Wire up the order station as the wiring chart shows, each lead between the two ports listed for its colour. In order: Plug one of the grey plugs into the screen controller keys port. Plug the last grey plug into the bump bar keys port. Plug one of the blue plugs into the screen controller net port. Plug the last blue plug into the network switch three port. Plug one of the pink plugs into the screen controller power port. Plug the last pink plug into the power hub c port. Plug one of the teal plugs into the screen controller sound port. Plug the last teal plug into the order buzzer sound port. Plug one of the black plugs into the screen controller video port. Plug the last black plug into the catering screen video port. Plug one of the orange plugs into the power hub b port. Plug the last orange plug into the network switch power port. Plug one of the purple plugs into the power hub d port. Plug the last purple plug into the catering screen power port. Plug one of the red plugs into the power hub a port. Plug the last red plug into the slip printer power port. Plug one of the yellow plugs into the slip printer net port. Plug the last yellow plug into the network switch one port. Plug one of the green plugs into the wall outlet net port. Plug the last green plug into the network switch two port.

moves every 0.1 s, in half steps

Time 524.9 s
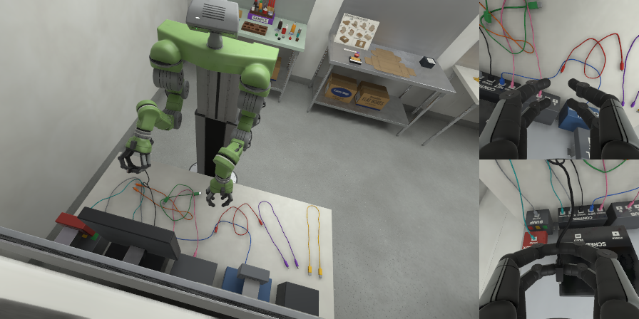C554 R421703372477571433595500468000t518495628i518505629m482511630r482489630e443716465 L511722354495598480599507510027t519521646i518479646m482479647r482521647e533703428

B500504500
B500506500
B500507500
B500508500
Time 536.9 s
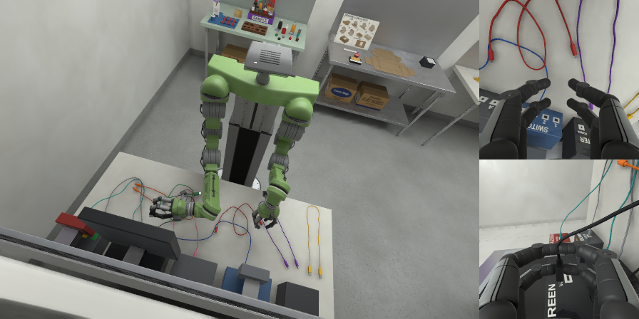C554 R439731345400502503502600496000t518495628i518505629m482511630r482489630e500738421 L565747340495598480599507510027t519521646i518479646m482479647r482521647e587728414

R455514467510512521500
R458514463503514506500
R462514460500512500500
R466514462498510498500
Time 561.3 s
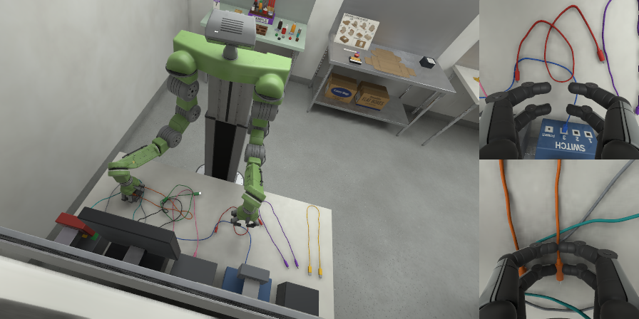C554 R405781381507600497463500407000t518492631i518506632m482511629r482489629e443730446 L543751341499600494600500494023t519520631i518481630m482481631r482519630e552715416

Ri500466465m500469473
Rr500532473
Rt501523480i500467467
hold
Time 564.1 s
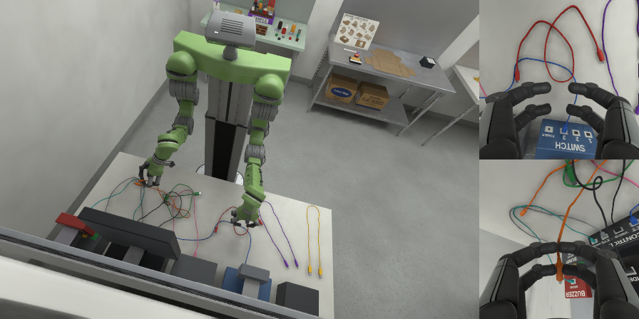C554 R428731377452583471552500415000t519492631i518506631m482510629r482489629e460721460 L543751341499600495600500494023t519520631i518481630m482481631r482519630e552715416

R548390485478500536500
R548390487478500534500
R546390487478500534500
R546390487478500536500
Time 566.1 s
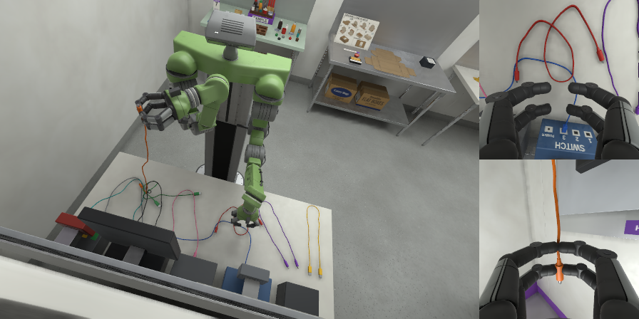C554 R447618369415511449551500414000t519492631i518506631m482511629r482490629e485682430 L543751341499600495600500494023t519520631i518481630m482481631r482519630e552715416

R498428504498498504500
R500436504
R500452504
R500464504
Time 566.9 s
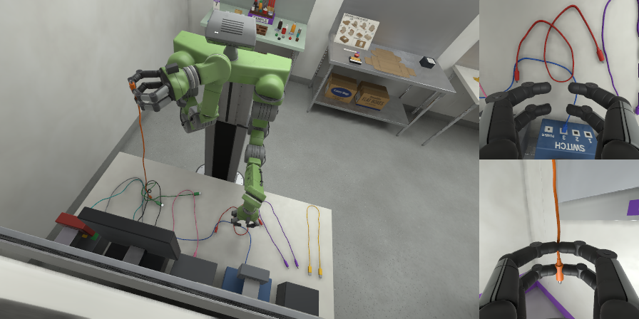C554 R447600369415510448552500415000t519492631i518506631m482511629r482490629e487666426 L543751341499600495600500494023t519520631i518481630m482481631r482519630e552715416

R500458504498500502500e523482460
R498438504495500506500
R498420502495500509500
R498406502493500511500
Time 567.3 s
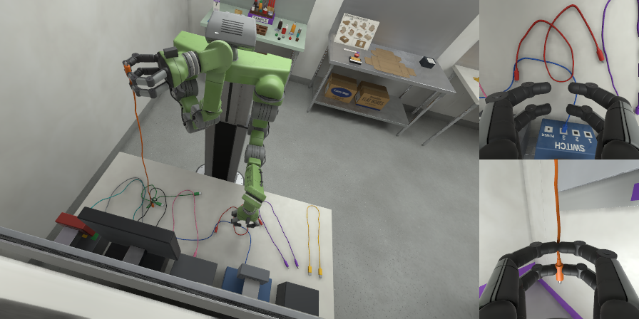C554 R447586368414505448552501414000t519492631i518506631m482511629r482490629e490659420 L543751341499600495600500494023t519520631i518481630m482481631r482519630e552716416

R497400506493500511500
R497406506493498511500
R497430506493498509500
R498456504
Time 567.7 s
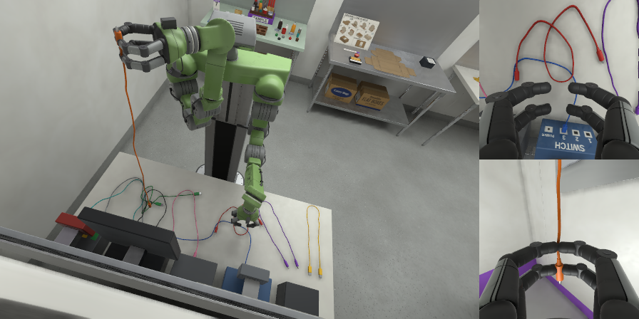C554 R447569369414498448552500414000t519492631i518506631m482511629r482490629e491645420 L543751341499600495600500494023t519520631i518481630m482481631r482519630e552716416

R498478502498500504500
hold
hold
hold
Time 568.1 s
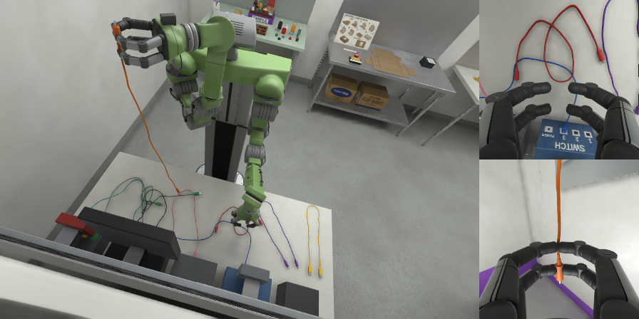C554 R447568368414496448552500414000t519492631i518506631m482511629r482490629e491644420 L543751341499600495600500494023t519520631i518481630m482481631r482519630e552716416

hold
hold
R497500506
hold
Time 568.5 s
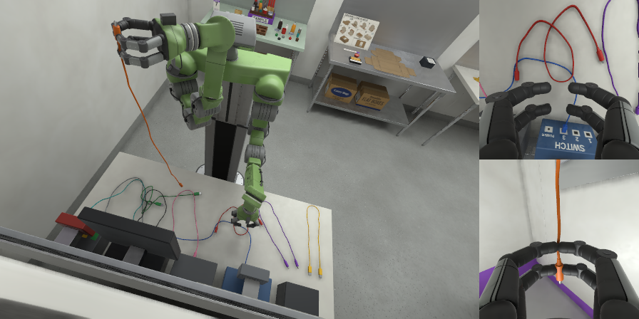C554 R447568369414496448552500414000t519492631i518506631m482511629r482490629e491644420 L543751341499600495600500494023t519520631i518481630m482481631r482519630e552715416

hold
hold
R497498506
hold
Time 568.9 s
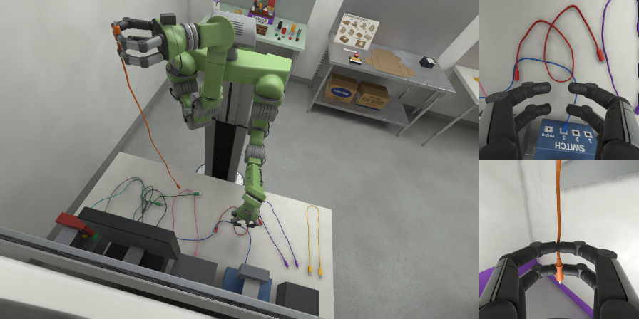C554 R447568369414496448552500414000t519492631i518506631m482511629r482490629e491644420 L543751341499600495600500494023t519520631i518481630m482481631r482519630e552715416

hold
hold
hold
hold
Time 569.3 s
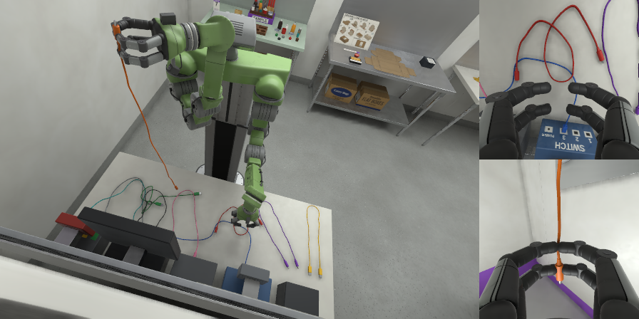C554 R447567369414496448552500414000t519492631i518506631m482511629r482490629e491644420 L543751341499600495600500494023t519520631i518481630m482481631r482519630e552715416

hold
hold
hold
hold
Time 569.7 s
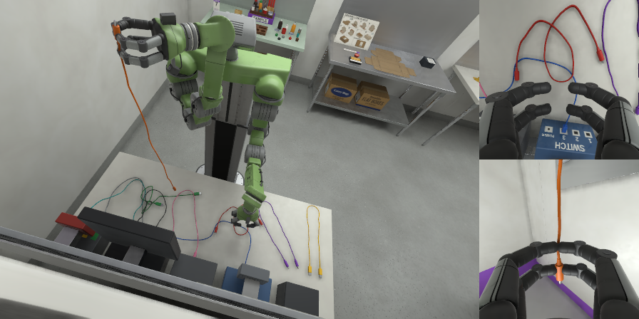C554 R447567369414496448552500414000t519492631i518506631m482511629r482490629e491644420 L543751341499600495600500494023t519520631i518481630m482481631r482519630e552715416

hold
hold
hold
hold
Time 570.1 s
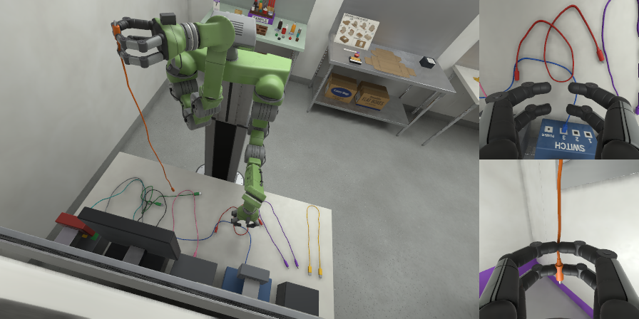C554 R447567369414496448552500414000t519492631i518506631m482511629r482490629e491644420 L543751341499600495600500494023t519520631i518481630m482481631r482519630e552716416

hold
hold
hold
hold
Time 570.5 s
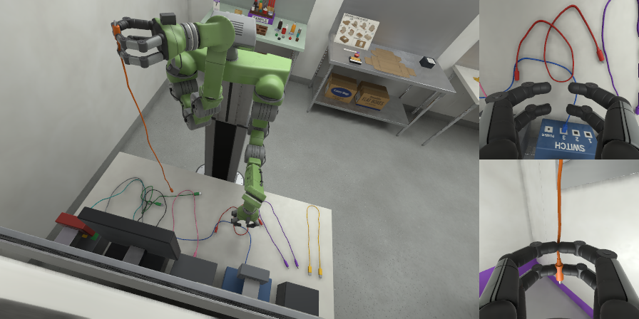C554 R447567369414496448552500414000t519492631i518506631m482511629r482490629e491644420 L543751341499600495600500494023t519520631i518481630m482481631r482519630e552715416

hold
hold
hold
hold
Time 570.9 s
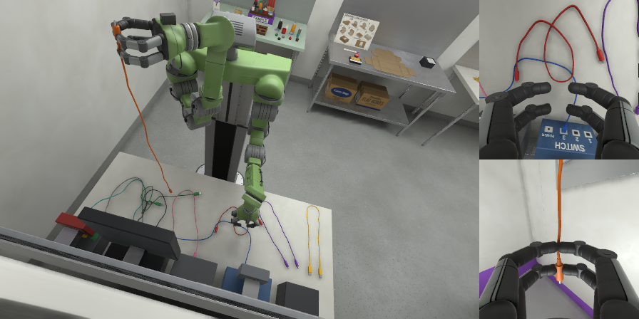C554 R447567369414496448552500414000t519492631i518506631m482511629r482490629e491644420 L543751341499600495600500494023t519520631i518481630m482481631r482519630e552715416

hold
hold
hold
hold
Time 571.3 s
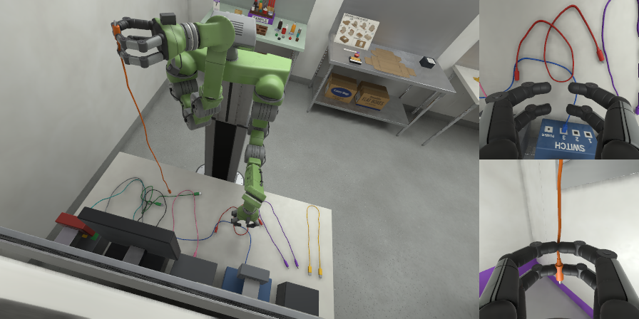C554 R447567369414496448552500414000t519492631i518506631m482511629r482490629e491644420 L543751341499600495600500494023t519520631i518481630m482481631r482519630e552716416

hold
hold
hold
hold
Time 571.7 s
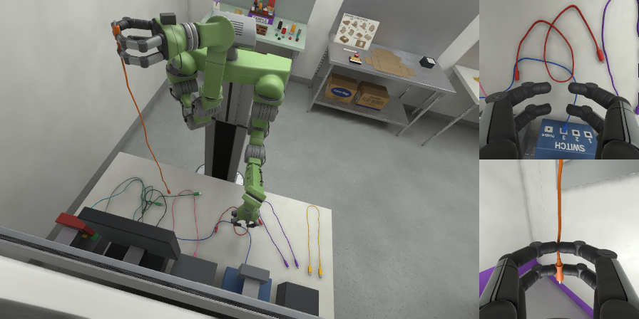C554 R447567369414496448552500414000t519492631i518505631m482511629r482490629e491644420 L543751341499600495600500494023t519520631i518481630m482481631r482519630e552715416

hold
hold
hold
hold
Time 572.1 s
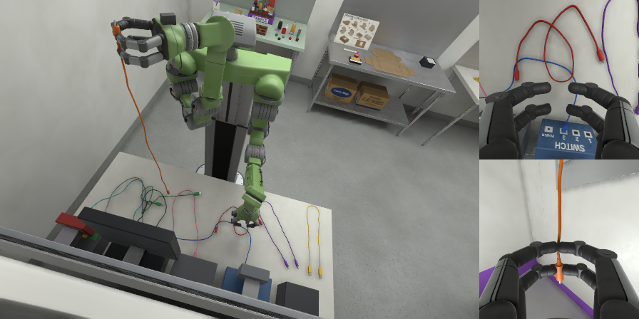C554 R447567369414496448552500414000t519492631i518505631m482511629r482490629e491644420 L543751341499600495600500494023t519520631i518481630m482481631r482519630e552715416

hold
hold
hold
hold
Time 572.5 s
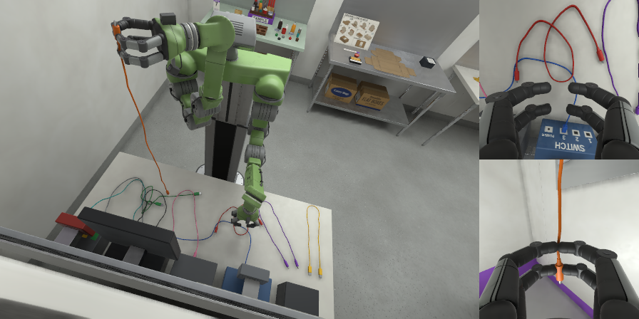C554 R447567369414496448552500414000t519492631i518505631m482511629r482490629e491644420 L543751341499600495600500494023t519520631i518481630m482481631r482519630e552716416

hold
hold
hold
hold
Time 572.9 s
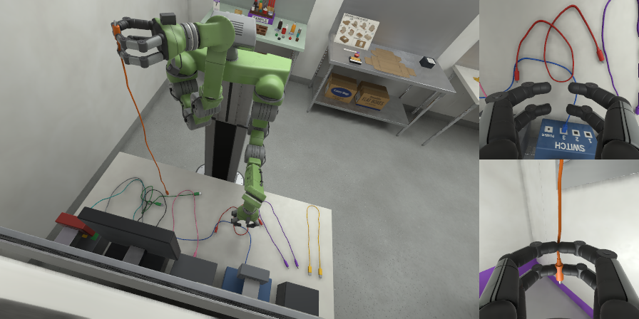C554 R447567369414496448552500414000t519492631i518505631m482511629r482490629e491644420 L543751341499600495600500494023t519520631i518481630m482481631r482519630e552715416

hold
hold
hold
hold
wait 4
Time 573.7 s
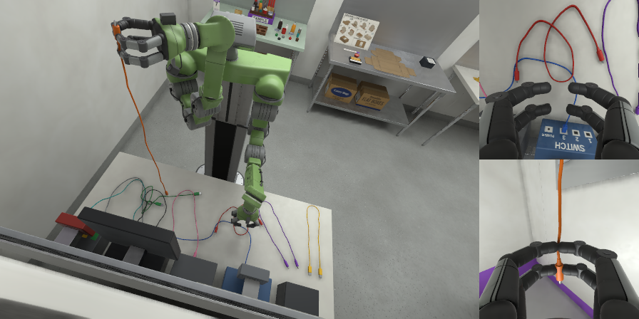C554 R447567369414496448552500414000t519492631i518505631m482511629r482490629e491644420 L543751341499600495600500494023t519520631i518481630m482481631r482519630e552716416

R508502501 L500498502500492500500e500490500
R521506496 L500498502500480500500e500490498
R539514492500498498500 L500498500500460500500
R556520488502498496500 L502500496500444500500
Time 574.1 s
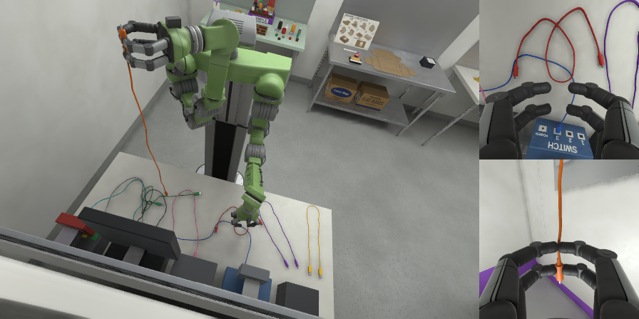C554 R451569368415497448552500415000t519492631i518505631m482511629r482490629e493645420 L543751341500600495600500509023t519520631i518481630m482481631r482519630e552715416

R568520483 L503498494500434500500
R570522484502500496500 L503498494500432500500
R570522484500498496500 L502498496500432500500
R568522483500498496500 L500498496500438500500
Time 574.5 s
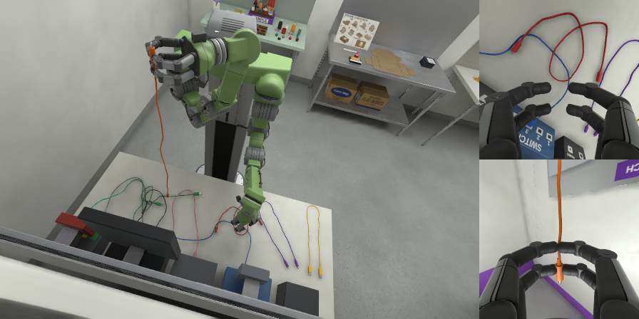C554 R466574363415500447553500415000t519492631i518505631m482511629r482490629e501645422 L544751339502600496583500555023t519520631i518481630m482481631r482519630e552716413

R568522485502498496500e525492509 L500498498498454500500
R566522485e523490511 L500498500500472500500
R568522483502498498500 L500498502500486500500
R568522483502498496500
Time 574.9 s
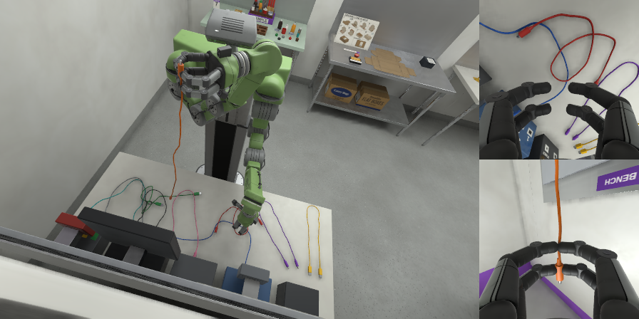C554 R481579359416502446554500416000t519492631i518505631m482511629r482490629e506643424 L545751338503600497567500574023t519520631i518481630m482481631r482519630e552717412

R568524483 L498500504
R568522485500498496500
R568522483500498496500
R566524485502500496500
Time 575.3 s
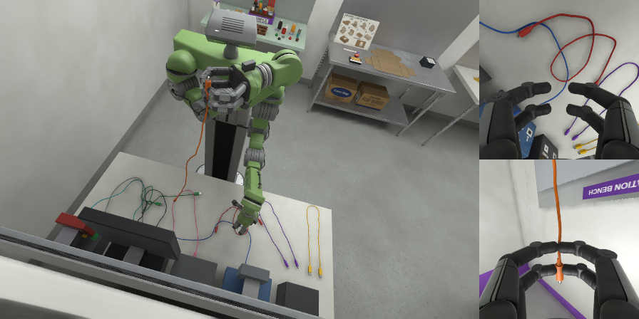C554 R497584355416505445555500416000t519492631i518505631m482511629r482490629e512639425 L545751338503600497567500574023t519520631i518481630m482481631r482519630e552717412

R558534488502504496500
R545544493502510496500
R523554496503518494500
R500556504503524494500
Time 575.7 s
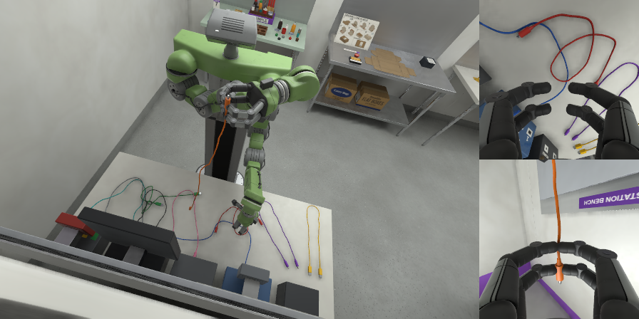C554 R507594353413508452548500412000t519492631i518505631m482511629r482490629e516635424 L545751338503600496567500574023t519520631i518481630m482481631r482519630e552717412

R472548517502530496500
R450538531500532498500e502550466
R435528541500532498500e498566466
R428526546500532498500
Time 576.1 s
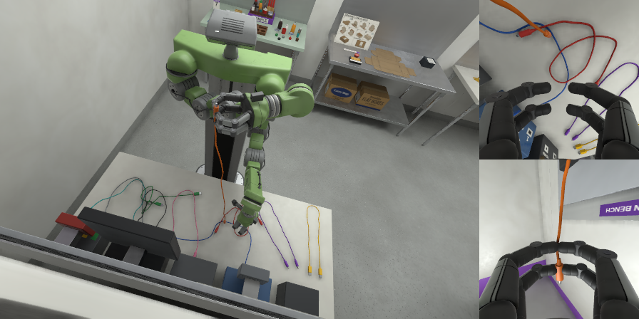C554 R498602358405510472528500404000t519492631i518505631m482511629r482490629e516645418 L544751338503600497567500574023t519520631i518481630m482481631r482519630e552717412

R424524550500528498500
R422528552500526500500
R420536551500528500500
R418544551500532498500
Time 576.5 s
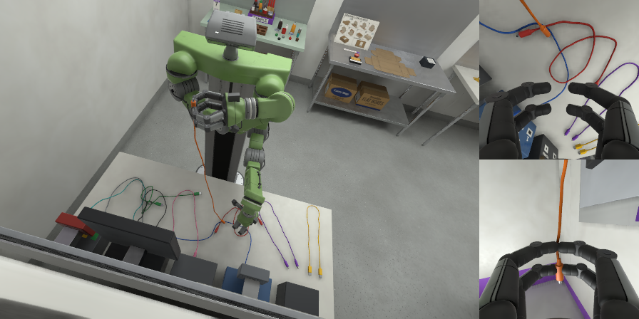C554 R483609368401510491509500400000t519492631i518505630m482511629r482490629e511659414 L544751338503600497567500574023t519520631i518481630m482481631r482519630e552717412

R416556551500536496500
R418566551501538494500
R418576551499534494500
R418584553499530494500
